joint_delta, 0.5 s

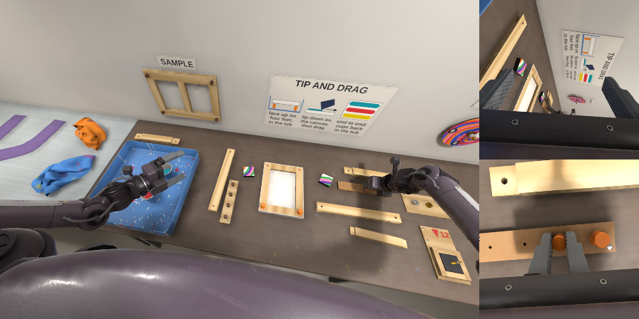R joints 41 47 -54 49 -44 -13 -110, 591 -457 33, 37 1 -93, 0 -100 -1, 17. L joints 52 85 -117 109 41 15 154, 444 287 203, 79 -55 -26, 21 -15 97, 110. Torso joints 906. Base. Camera 126 14 766, 56 11 -82, 19 -98 0

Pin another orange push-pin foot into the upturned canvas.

R498545518635449444572483 L500500500499500500501500 B500500500
